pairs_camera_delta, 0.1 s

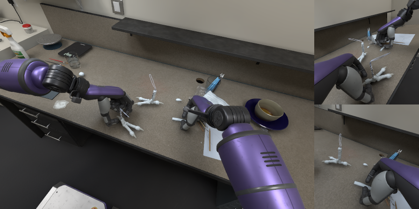R 140 85 792, -38 53 75, 27 -71 65, 6, tips 30 58 194, 30 105 197, 11 76 128, -17 70 114, -37 69 103. L -187 76 773, 21 81 54, -70 51 -50, 18, tips 29 -51 196, 30 -114 198, 11 -76 130, -17 -70 116, -37 -69 104. Camera 656, 5 -65 -76

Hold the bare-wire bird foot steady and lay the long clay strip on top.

R: position x=-1 y=+4 z=+4 rotation rx=+0.1 ry=+0.3 rz=+0.0 grip=+1 thumb thumb_x=+0 thumb_y=-1 thumb_z=+1 index index_x=+0 index_y=+2 index_z=+1 middle middle_x=+0 middle_y=+0 middle_z=+2 ring ring_x=+0 ring_y=+0 ring_z=+2 little little_x=+0 little_y=+0 little_z=+2 | L: position x=+2 y=+3 z=+2 rotation rx=+0.2 ry=+0.1 rz=-0.2 grip=-1 thumb thumb_x=+0 thumb_y=+0 thumb_z=+0 index index_x=+0 index_y=+0 index_z=+0 middle middle_x=+0 middle_y=-1 middle_z=+0 ring ring_x=+0 ring_y=+0 ring_z=+0 little little_x=+0 little_y=+0 little_z=+0
